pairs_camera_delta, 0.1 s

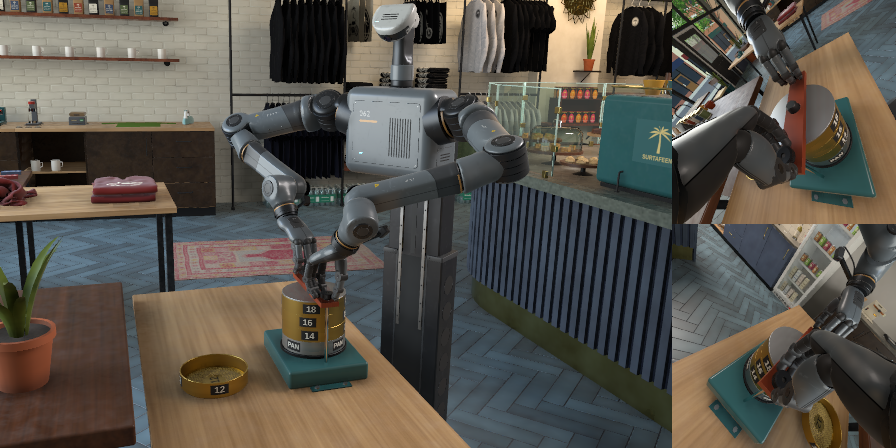R -88 112 1751, -3 97 24, 56 21 -80, 25, tips 16 26 124, 25 68 125, 6 68 126, -14 61 121. L -17 160 1559, -2 97 23, 75 17 -64, 25, tips 17 -27 124, 25 -68 125, 6 -69 125, -14 -62 121. Base. Camera 746, 2 -97 -23

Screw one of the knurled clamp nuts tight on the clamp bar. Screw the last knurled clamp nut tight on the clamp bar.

R: position x=+1 y=+1 z=-1 rotation rx=-0.8 ry=+24.7 rz=+5.9 grip=-17 thumb thumb_x=+5 thumb_y=+29 thumb_z=-12 index index_x=-1 index_y=-17 index_z=-6 middle middle_x=+0 middle_y=-10 middle_z=-5 ring ring_x=+0 ring_y=+1 ring_z=+0 | L: position x=+0 y=-1 z=+0 rotation rx=-0.1 ry=+22.1 rz=+5.0 grip=-17 thumb thumb_x=+3 thumb_y=-28 thumb_z=-11 index index_x=-1 index_y=+17 index_z=-6 middle middle_x=+0 middle_y=+11 middle_z=-4 ring ring_x=+0 ring_y=+0 ring_z=+0 | base forward=+0 left=+0 turn_left=+0.0
